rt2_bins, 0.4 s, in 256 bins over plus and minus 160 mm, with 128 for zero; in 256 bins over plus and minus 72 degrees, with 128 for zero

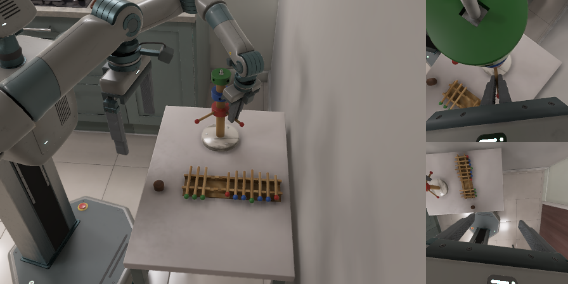R 499 -157 482, 0 0 -100, 0 -100 0, 128. L 601 321 151, -20 13 -97, 54 84 0, 8. Base. Camera 861 -749 1082, -22 69 -69, 95 30 0

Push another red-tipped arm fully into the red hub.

0 129 127 128 128 128 128 0 125 130 127 129 129 128 255 128 128 128
